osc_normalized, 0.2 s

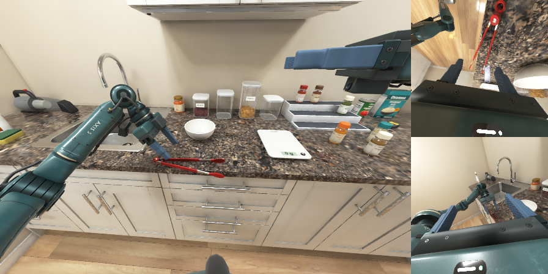R 379 -125 1276, 31 95 -7, 94 -31 -11, 110. L 487 153 1001, -4 -55 -84, 100 -6 0, 72. Camera 118 6 1296, 83 5 -55, 7 -100 0

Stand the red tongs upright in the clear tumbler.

[0.000, 0.000, 0.000, 0.000, 0.000, 0.000, -1.00, 0.014, -0.025, -0.089, 0.000, 0.000, 0.000, -0.31]
